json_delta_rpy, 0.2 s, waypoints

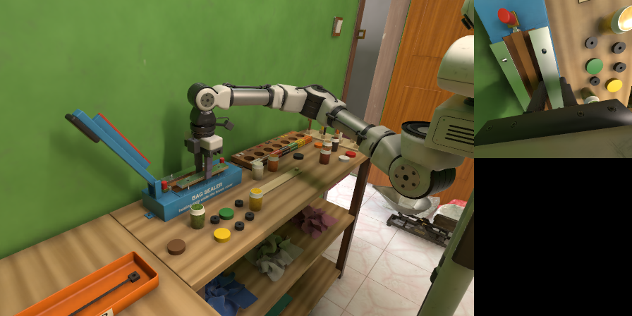R 729 245 92, 1 -1 -100, -100 -1 -1, 27. Base. Camera 149 743 495, 61 -67 -42, -73 -68 4

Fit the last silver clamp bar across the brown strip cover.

{"arm": {"position": {"x": 0.0, "y": 0.0, "z": -11.0}, "grip": 0.16}, "base": {"forward": -0.3, "left": -0.4, "turn_left": 0.0}}
